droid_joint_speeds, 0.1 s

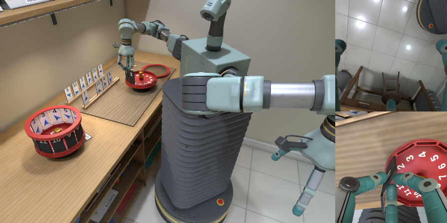R joints 107 97 -91 130 -130 127 -15, 282 -465 172, 6 -3 -100, -100 -5 -6, 10, tips 0 -16 146, 10 7 145, -10 7 145. L joints 116 22 59 103 -72 -129 2, 164 587 339, 0 0 -100, 0 -100 0, 142, tips 0 82 147, 71 -41 147, -71 -41 147. Torso joints 320. Base. Camera 587 713 759, -36 -71 -61, -90 43 3

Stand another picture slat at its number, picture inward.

[0.04, -0.25, 0.44, -0.30, -0.24, 0.75, -0.34, 0.73, 0.000, 0.000, 0.000, 0.000, 0.000, 0.000, 0.000, 0.000, 0.000, 0.00, 0.00, 0.00, 0.00, 0.00, 0.00, 0.00, 0.00, 0.000, 0.000, 0.000, 0.000, 0.000, 0.000, 0.000, 0.000, 0.000, 0.000, 0.000, 0.000, 0.00]
